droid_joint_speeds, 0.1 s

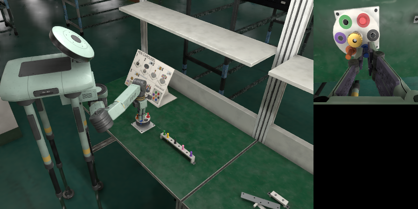R joints 96 109 -66 142 -60 89 31, 477 -83 902, 0 0 -100, 33 -95 0, 8. Torso joints 586. Base. Camera 199 -1408 2013, 22 77 -60, 96 -28 0

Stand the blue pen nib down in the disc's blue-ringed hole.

[0.00, 0.00, 0.00, 0.00, 0.00, 0.00, 0.00, 0.81, 0.000, 0.000, 0.000, 0.00]
